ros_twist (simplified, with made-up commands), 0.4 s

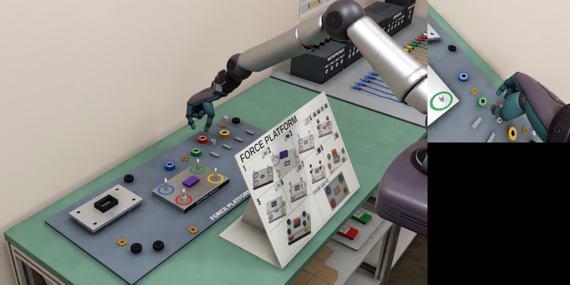R 765 10 103, -2 7 -100, 96 28 0, 14, tips 15 26 124, 15 67 126, 6 44 74, -10 40 66, -21 39 60. Base. Camera -165 1119 951, 52 -67 -53, -78 -62 1

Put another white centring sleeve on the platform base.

twist: {linear: {x: 0.102, y: -0.172, z: -0.049}, angular: {x: -0.10, y: -0.02, z: -0.20}}
gripper: {position: 0.014}
thumb: {thumb_x: 0.000, thumb_y: 0.000, thumb_z: 0.000}
index: {index_x: 0.000, index_y: 0.000, index_z: 0.000}
middle: {middle_x: 0.000, middle_y: 0.000, middle_z: 0.000}
ring: {ring_x: 0.000, ring_y: 0.000, ring_z: 0.000}
little: {little_x: 0.000, little_y: 0.000, little_z: 0.000}
cmd_vel: {linear: {x: 0.000, y: 0.000}, angular: {z: 0.000}}
